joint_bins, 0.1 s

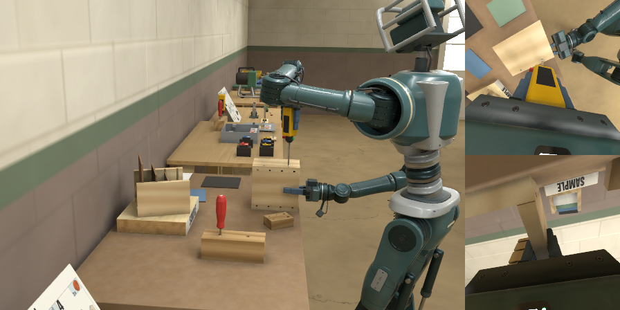R joints 7 7 -53 81 63 19 -52, 454 92 86, 82 58 3, -58 82 0, 18. L joints 98 29 -86 96 -81 97 -25, 453 90 335, -1 -1 -100, -100 5 1, 42. Torso joints 484. Base. Camera -550 1544 680, 64 -72 -25, -75 -67 1

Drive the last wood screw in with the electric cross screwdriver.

128 128 128 128 128 128 128 0 128 128 128 128 128 128 128 74 128 128 128 128
